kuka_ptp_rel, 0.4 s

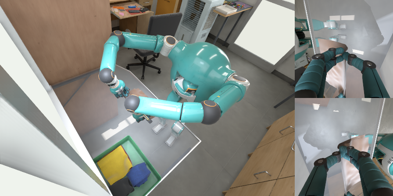R joints 109 68 -79 92 117 -101 -126, 460 -222 878, -44 3 -90, -90 6 44, 0, tips 0 -4 145, 12 -3 144, -12 5 147. L joints 127 30 -96 67 -50 92 54, 472 -18 879, -43 3 -90, 90 -7 -43, 0, tips 0 5 142, 12 -8 145, -12 -7 145. Torso joints 380. Base. Camera 814 228 1574, -50 -38 -78, -71 69 12

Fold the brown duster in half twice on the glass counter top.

R: PTP_REL {A1 -0.05, A2 -4.55, A3 -0.04, A4 -10.22, A5 -2.13, A6 -1.96, A7 -5.53}
L: PTP_REL {A1 -1.49, A2 -5.82, A3 -0.35, A4 -14.32, A5 -1.19, A6 4.31, A7 -7.09}
